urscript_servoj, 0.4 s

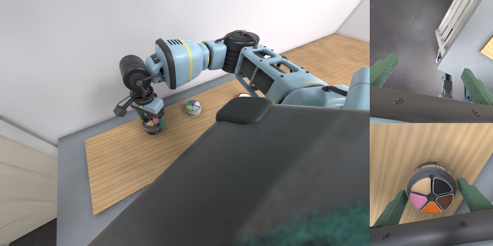R joints 116 41 -89 111 -94 90 142, 478 -172 857, 0 0 -100, 95 30 0, 87. L joints 6 114 39 132 115 -85 53, 360 318 998, -1 0 -100, 0 -100 0, 110. Torso joints 360. Base. Head -46 54. Camera 181 -52 1251, 41 -42 -81, -72 -70 0
servoj([2.0172, 0.7202, -1.5476, 1.9309, -1.6419, 1.5641, 2.4732]) # right
rq_move(54) # right
servoj([0.1119, 1.9901, 0.6822, 2.2970, 2.0100, -1.4837, 0.9299]) # left
rq_move(0) # left
set_torso([0.360])
set_base([0.000, 0.000, 0.0000])
set_head([-0.7999, 0.9486])

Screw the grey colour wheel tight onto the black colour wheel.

servoj([2.0159, 0.7160, -1.5462, 1.9271, -1.6416, 1.5714, 2.1166]) # right
rq_move(98) # right
